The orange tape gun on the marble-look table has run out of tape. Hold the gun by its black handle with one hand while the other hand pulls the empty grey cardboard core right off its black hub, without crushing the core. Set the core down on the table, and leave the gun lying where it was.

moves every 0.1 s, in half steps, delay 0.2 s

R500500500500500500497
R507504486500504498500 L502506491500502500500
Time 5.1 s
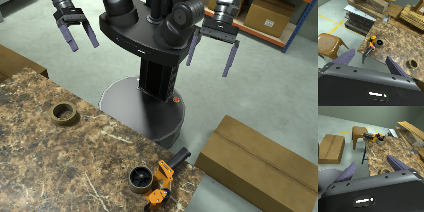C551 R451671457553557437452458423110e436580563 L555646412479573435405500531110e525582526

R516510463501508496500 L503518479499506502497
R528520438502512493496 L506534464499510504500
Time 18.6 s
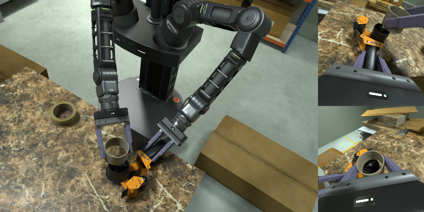C551 R487706366521552417405492470082e465618489 L516728377436555446432493573040e595623451

R453558559504526493500e580518507 L517492492505500495500
R462564546505522495500e582540501 L539496484e529514516
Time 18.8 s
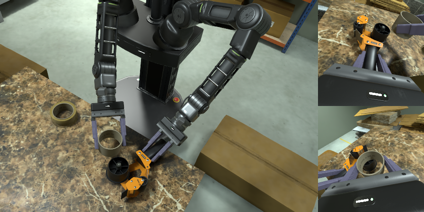C551 R481708374515553417402495480082e473613492 L516727377439560449432493573040e593620452

R475558533504514499500e571548497 L558496476498498500500e515502511
R485550522e552550496 L564496474
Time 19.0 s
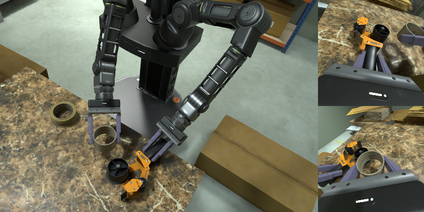C551 R475715381508555417401499489082e482614493 L517727377440563451432492573040e595621453

R491540513e538546495 L562496477
R497528505e528538495 L553496479
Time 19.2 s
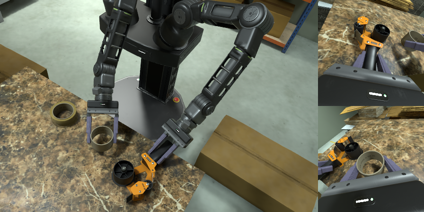C551 R472721384504556417400500495082e490619493 L523727374440563451432492573040e597621454

R502512501e516522498 L541496484
L532496488
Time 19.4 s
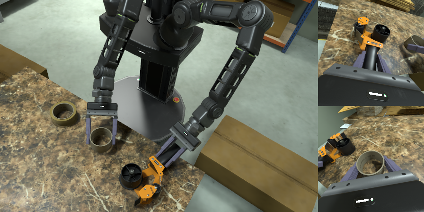C551 R471726386503556417400500496082e494624492 L530727371440563451432492573040e595618454

L517496494
hold
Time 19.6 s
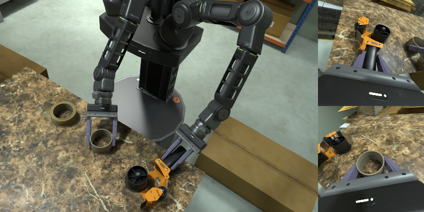C551 R471728385504556417400500495082e496626492 L535727369440563451432492573040e594618454

hold
hold
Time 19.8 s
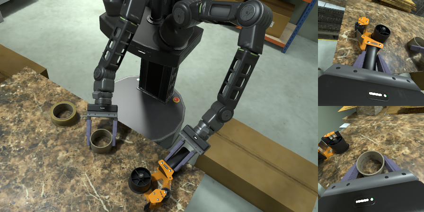C551 R471728386503556417400499495082e496627492 L537726368440563451432492573039e594618453

hold
R499500504
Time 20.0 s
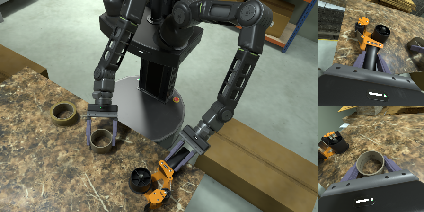C551 R471728386503556417400499496082e496627492 L537726368440563450432492573039e594618454

hold
R501500504
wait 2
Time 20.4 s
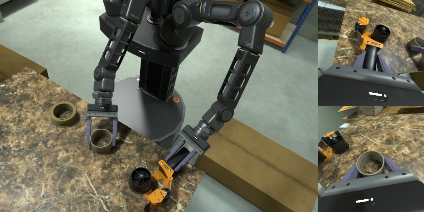C551 R471728386503556417400500496082e496627492 L537726368440563450432492573039e594618454

hold
R499500502500500500518 L500496502500500498521
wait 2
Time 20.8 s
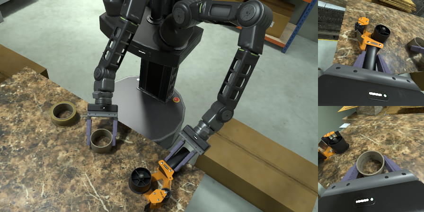C551 R471728386503556417400500496082e496627492 L537726368440563450432492573039e594618454

hold
hold
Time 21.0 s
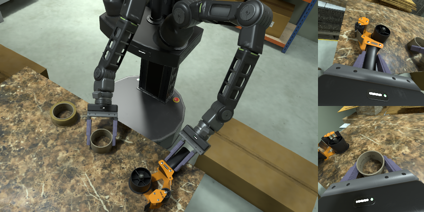C551 R471728386504556417400500496082e496627492 L537726368440563450432493573041e594618453

R500496502
R500484510 L504486507
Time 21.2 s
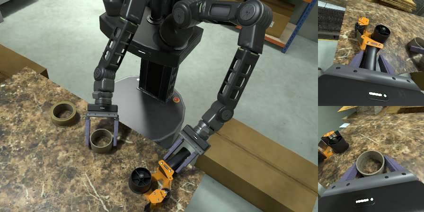C551 R471728386503556417400500496095e496627492 L537726368441563450432493573059e594617454

R499464523 L514466515
R498444542500500500510 L530446530
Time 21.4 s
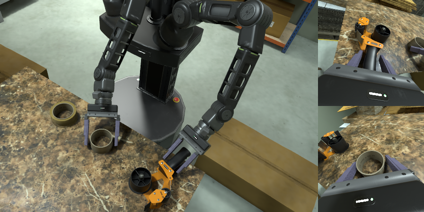C551 R471728386503556417400500496100e496627492 L537726368441563450432493573060e594617454

R497434563e515434544 L545434543
R498434575 L555434550500500502540
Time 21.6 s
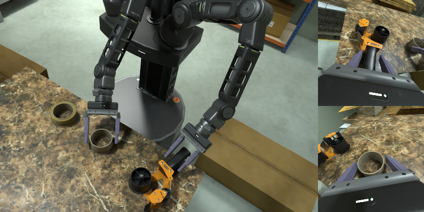C551 R471725388503556417400500496100e496623494 L539723369441563450431493573060e593614456

R496442577 L555442550500500502540
R496454567 L548452544500500500540
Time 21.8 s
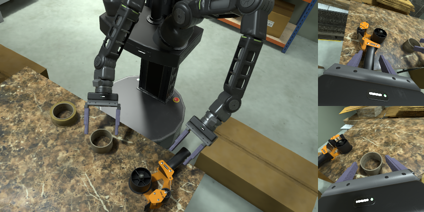C551 R471717395503556417400499496101e498615499 L544716374441563450431493572060e592607461

R497464554 L540462536500500500540
R498476535 L527474524500502500540
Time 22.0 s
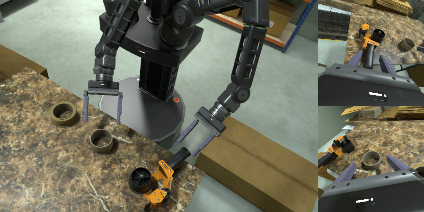C551 R471711403503556417400499496110e499608505 L550709379441563450431493572060e590600467

R500488516 L511488512500502500533
hold
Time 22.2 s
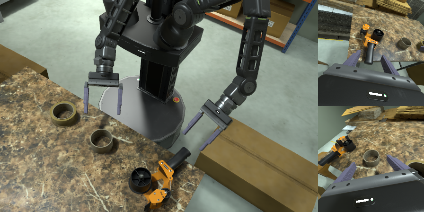C551 R470707409503556417400500496110e499603509 L555705383441563450431493572077e588596471

hold
hold
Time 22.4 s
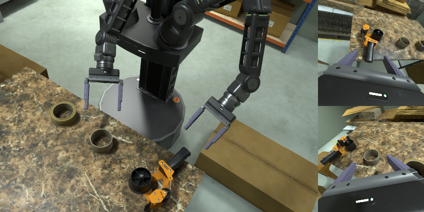C551 R471705411503556417400499496110e499602511 L556704384441563450431493572095e588595472

hold
hold
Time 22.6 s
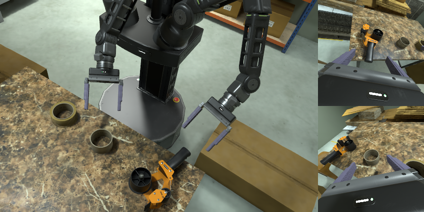C551 R470705411503556417400499496110e499602511 L556704384441563450432493573110e588595472

hold
L500498502
L500500502
hold
L500498502
hold
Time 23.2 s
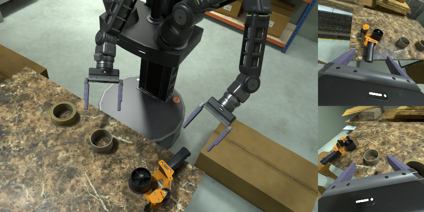C551 R470705411503556417400500496110e499602511 L556704384440563450432493573110e588595471

hold
hold
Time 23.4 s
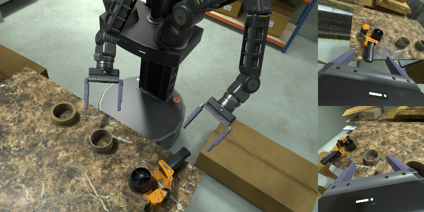C551 R470705411503556417400500496110e499602511 L556704384440563450432493573110e588595471

hold
hold
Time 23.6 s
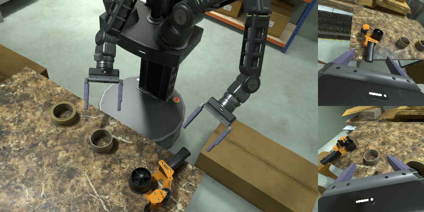C551 R470705411503556417400500496110e499602511 L556704384440563450432493573110e588595471

hold
hold
